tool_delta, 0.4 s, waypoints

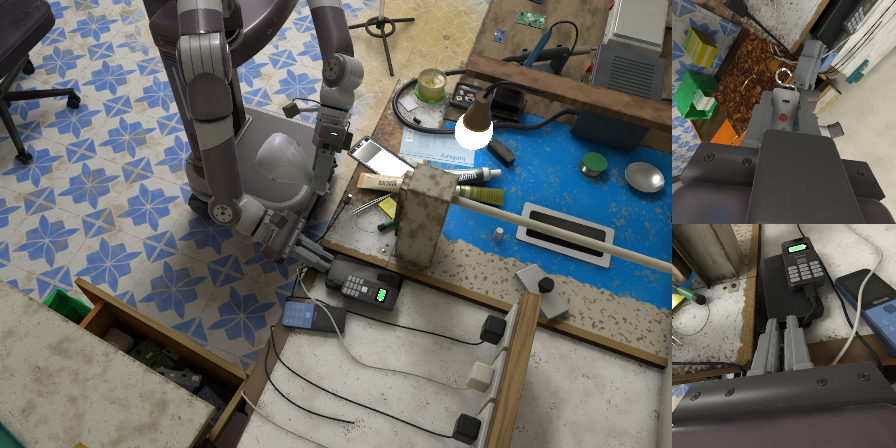R -17 1015 550, 84 42 -33, -37 1 -93, 10. L -31 934 688, -22 69 -68, 14 -67 -73, 28. Camera 1771, 1 85 53, 100 -1 0

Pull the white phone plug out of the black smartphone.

R495500499499478500490 L500500500500500500490
